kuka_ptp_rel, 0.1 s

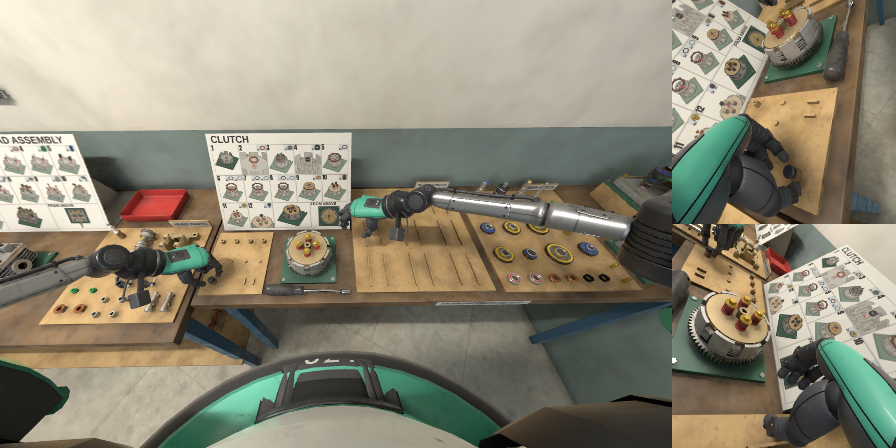R joints 66 50 -95 97 92 -23 -27, 468 -79 80, 9 16 -98, 46 87 18, 45, tips 15 17 124, 21 76 125, 4 77 125, -13 77 121, -28 79 109. L joints 24 81 -61 103 108 -28 -55, 362 325 28, 0 -1 -100, -62 79 0, 15, tips 15 -26 124, 15 -68 125, 6 -44 74, -10 -40 66, -21 -39 60. Torso joints 412. Base. Head -3 51. Camera 80 -4 596, 62 -3 -78, -5 -100 0

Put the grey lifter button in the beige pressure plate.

R: PTP_REL {A1 0.00, A2 -0.03, A3 0.01, A4 -0.05, A5 0.03, A6 -0.01, A7 -0.03}
R: GRIP(44.9)
L: PTP_REL {A1 0.01, A2 -0.09, A3 0.00, A4 -0.13, A5 0.05, A6 -0.04, A7 -0.09}
L: GRIP(11.2)
L: SET_thumb({thumb_x -0.1, thumb_y -2.5, thumb_z 0.0})
L: SET_index({index_x 0.1, index_y 2.7, index_z 0.0})
